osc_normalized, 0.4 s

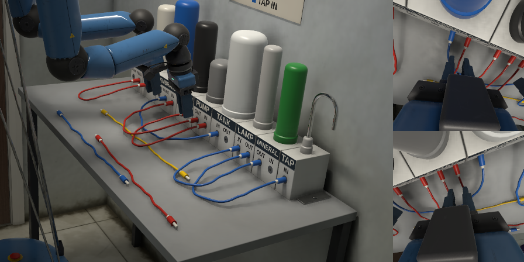R 494 -174 94, 23 -1 -97, -15 -99 -2, 22. L 496 25 94, 26 2 -97, 16 -99 2, 21. Base. Camera -354 -1499 684, 52 77 -38, 85 -53 9

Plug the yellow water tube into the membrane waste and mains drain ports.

[-0.185, -0.321, 0.013, -0.020, -0.014, -0.561, 0.54, -0.211, 0.101, 0.007, 0.015, 0.016, 0.601, 0.54, 0.000, 0.000, 0.000]
